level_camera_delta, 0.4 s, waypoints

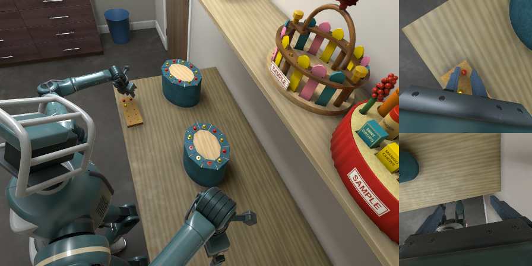R 66 667 182, 0 100 0, 33 0 -94, 110. L -314 1020 1047, 14 94 31, 91 1 -42, 26. Base. Camera 1080, 6 79 61, 100 -7 0

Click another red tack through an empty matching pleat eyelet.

R500500500 L500522499 B500500500
